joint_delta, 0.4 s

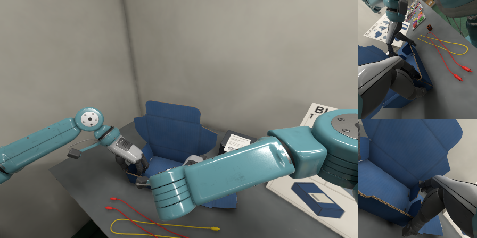R joints 112 1 -106 110 52 -105 129, 504 6 851, 23 -8 -97, 91 -34 24, 96, tips 8 -16 120, 22 113 121, 4 107 125. L joints 78 52 -59 99 103 -76 -55, 517 204 838, 6 0 -100, 6 100 0, 19, tips 15 -26 124, 21 -58 125, 4 -61 126. Torso joints 170. Base. Head 8 31. Camera 218 12 1245, 85 11 -52, 13 -99 0

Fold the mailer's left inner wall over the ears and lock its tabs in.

R495505502496507510492479t494529505i503487505m500500500 L501501500502500500501482t501494499i500504499m500502499 B500500500
